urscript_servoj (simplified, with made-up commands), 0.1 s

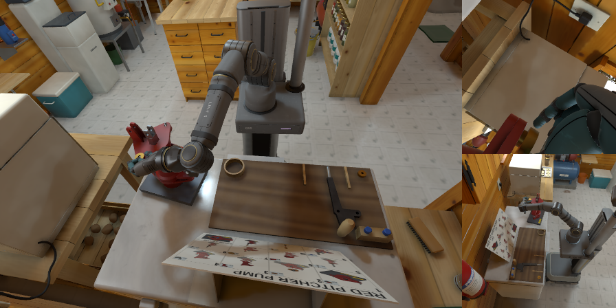R joints 15 45 0 67 -79 76 32, 507 -330 250, -66 -68 -33, 72 -70 1, 23, tips 13 15 105, 13 63 105, 6 36 62. Torso joints 581. Base. Camera 853 20 722, -62 -14 -78, -12 99 -9
servoj([0.2652, 0.7899, 0.0023, 1.1763, -1.3843, 1.3203, 0.5644])
rq_move(183)
set_thumb([0.013, 0.015, 0.105])
set_index([0.013, 0.063, 0.105])
set_middle([0.006, 0.036, 0.062])
set_torso([0.581])
set_base([0.000, 0.000, 0.0000])

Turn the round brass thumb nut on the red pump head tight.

servoj([0.2841, 0.4895, -0.0275, 1.6646, -1.6636, 0.9179, 0.7497])
rq_move(182)
set_base([0.000, 0.000, 0.0003])
